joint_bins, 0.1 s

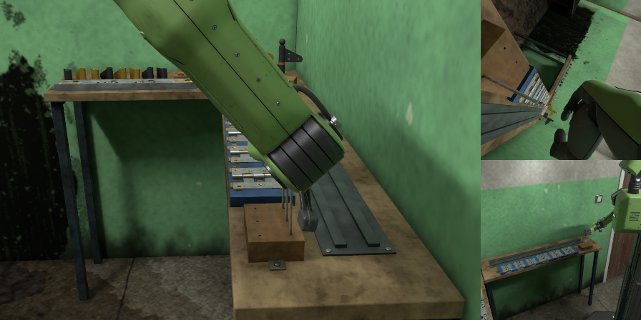R joints -38 55 55 71 -43, 269 -527 153, 96 -15 -24, 14 99 -6, 8, tips 17 31 106, 18 64 108, 7 43 74, -10 40 66. Torso joints 920. Base. Camera -388 -768 406, 82 43 -37, 46 -89 0

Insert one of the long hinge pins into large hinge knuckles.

128 128 127 129 128 21 128 128 128 128 128 128 128 128 128 128 128 128 128 115 128 124
